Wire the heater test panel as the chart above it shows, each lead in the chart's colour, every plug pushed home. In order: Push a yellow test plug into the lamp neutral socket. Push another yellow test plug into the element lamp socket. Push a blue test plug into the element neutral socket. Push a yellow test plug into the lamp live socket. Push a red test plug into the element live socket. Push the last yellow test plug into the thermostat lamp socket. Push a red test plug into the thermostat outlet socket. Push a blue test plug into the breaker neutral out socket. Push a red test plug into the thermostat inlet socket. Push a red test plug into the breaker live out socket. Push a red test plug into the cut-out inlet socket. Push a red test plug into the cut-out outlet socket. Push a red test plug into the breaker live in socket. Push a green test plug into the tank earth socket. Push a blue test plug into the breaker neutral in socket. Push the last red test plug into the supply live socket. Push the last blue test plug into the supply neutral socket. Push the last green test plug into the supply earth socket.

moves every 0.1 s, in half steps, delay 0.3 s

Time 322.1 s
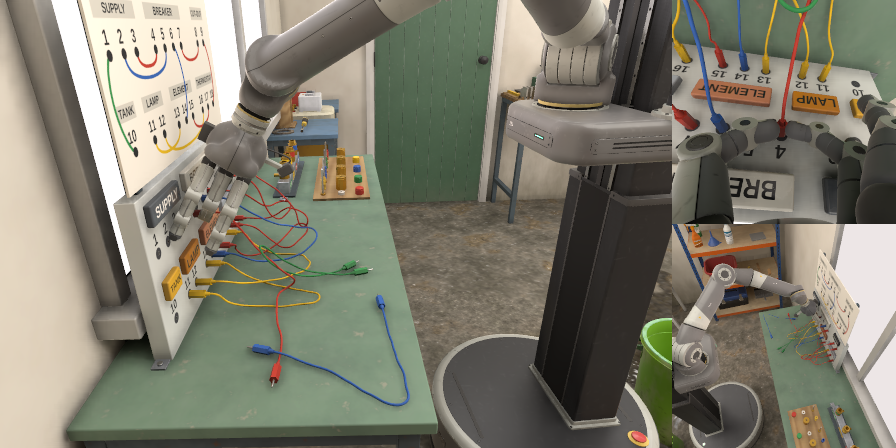C524 R439571434448585500507504400005t500483659i530594676m500512662r470594676e564472427

hold
hold
R492498498500504500500t500514491m500478485
R498500500500502500500t500504498m500494497
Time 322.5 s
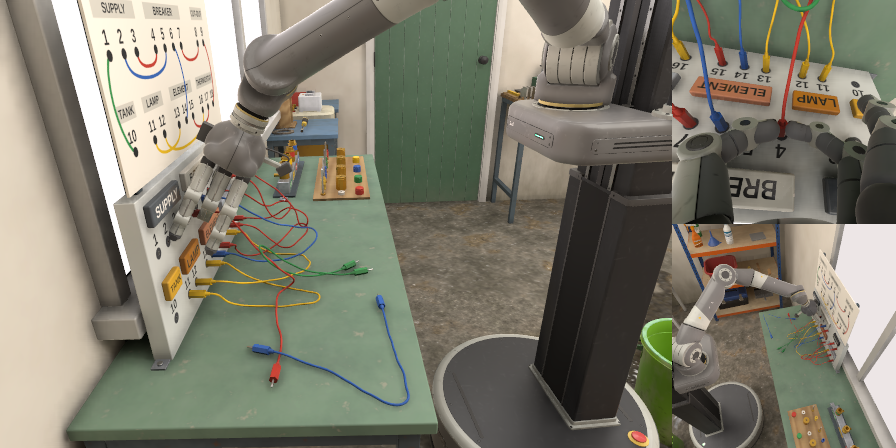C524 R438571434448586499509505400005t500483659i530594676m500512661r470594676e564472427

R500500500500502500500t500499500m500501500
R502500500t500497500m500502500
R510504498500502502500t500496500m500504500
R520508497498502504500t500494500i500504498m500507500r500504498
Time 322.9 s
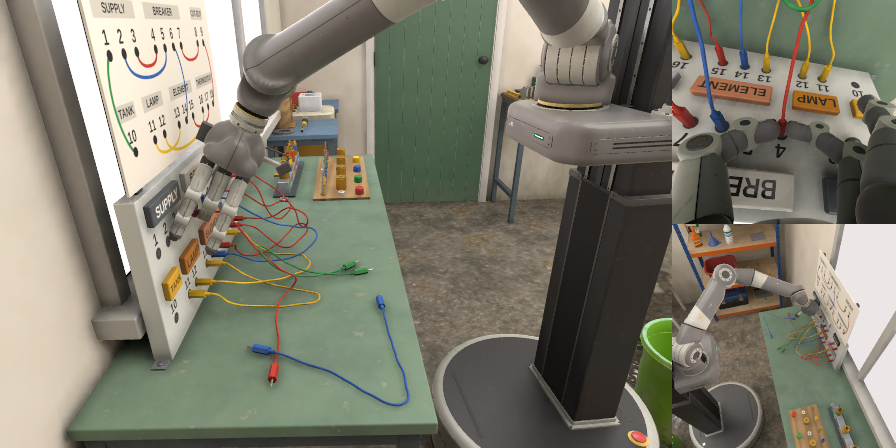C524 R438571434448586499510505401005t500483659i530594676m500512662r470594676e564471427

R522512497498500504500t500498499i500515492m500506499r500516491
R518512499498500504500i500517491m500503499r500517491
R510510498t500501499i500516490r500516490
Ri500515490r500514490
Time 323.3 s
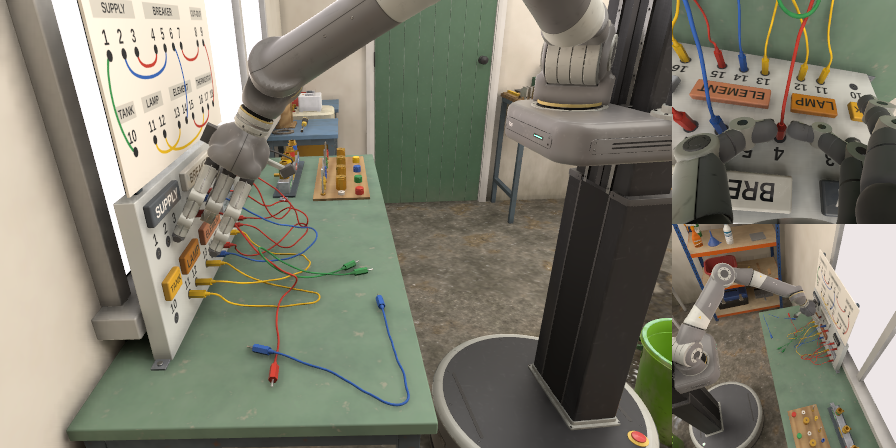C524 R441572433447585499509504400015t500479659i530596675m500517662r470596676e566469427

R500500500t500501500i500513491r500513490
Rt500505500i500511492m500495499r500511492
Rm500494499
Rt500505500
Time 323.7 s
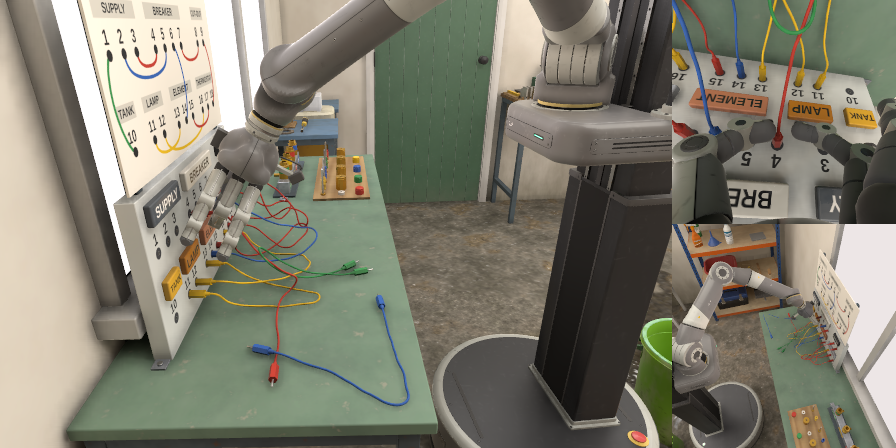C524 R443574433446584498509503400016t500479658i530617663m500518661r470616663e567469426

Rt500502499i500501499m500497499r500499501
Rt500506496i500497503m500490494r500496503
Rt500501499i500499500m500498499r500499500
Rt500504498i500497503m500493497r500497502
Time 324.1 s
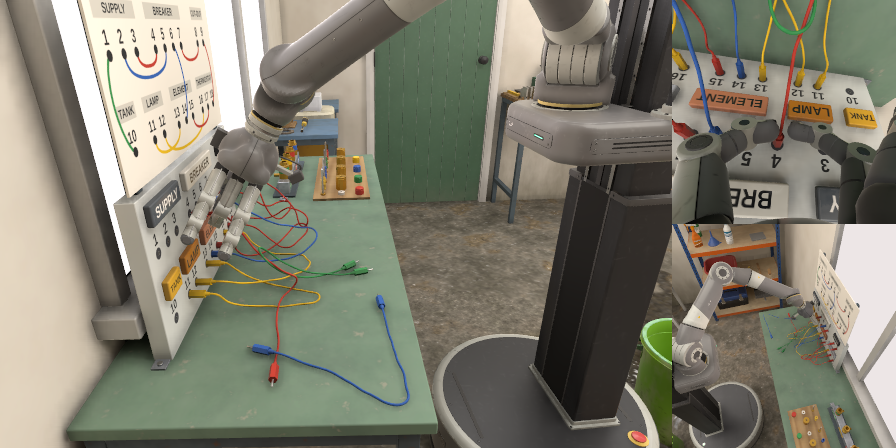C524 R443574433446584498509503400006t500483658i530625657m500513660r470625657e567469426

R494500500t500499501i500502498m500502502r500503498
R488498501t500502499i500499501m500496499r500499501
R484498501t500508496i500497503m500488494r500495504
R482498501t500515491i500495504m500478485r500493506
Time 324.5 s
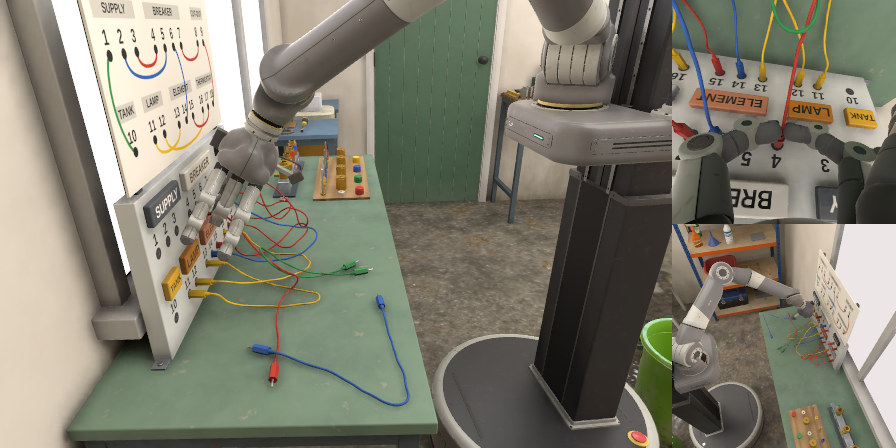C524 R443574433446584498509503400000t500485657i530623659m500509658r470622659e567469426

R482498501500500502500t500515492i500494505m500478486r500492506
R478498503t500512494i500493505m500482489r500492506
R474498501t500509496i500494505m500486493r500492506
R472496499t500507498i500497502m500489496r500492505
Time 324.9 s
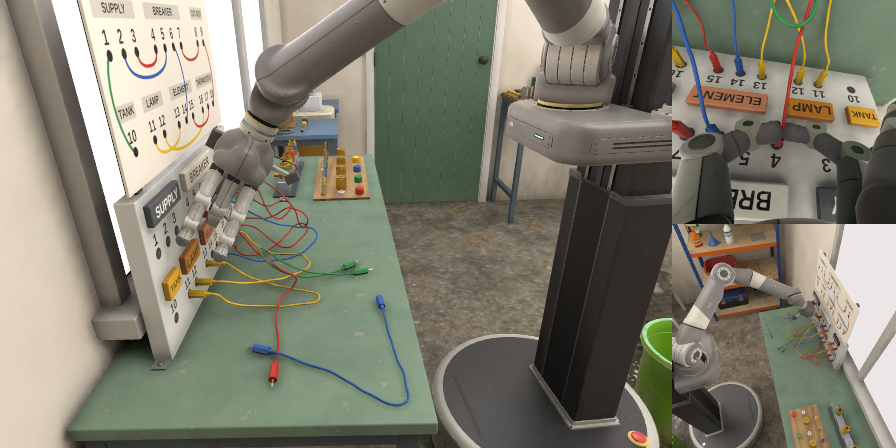C524 R441574433446584498509504400000t500488655i530618663m500506656r470618662e565471427

R470496499t500504499i500498501m500492498r500495503
Rt500502501i500501499m500496500r500499500
Rt500500502m500499502r500504497
Ri500502498r500507496
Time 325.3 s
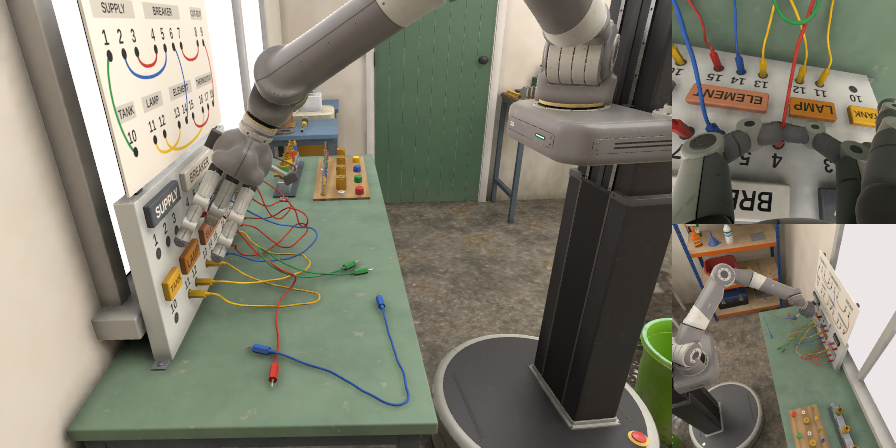C524 R440574433446584498510504401000t500488655i530612667m500506656r470608669e565471427

Ri500502498m500499501r500506496
R478498499t500499501i500504497m500502501r500506496
R482496499500500500500t500493502i500509494m500508503r500508494
R490498500t500490503i500510492m500512503r500510492
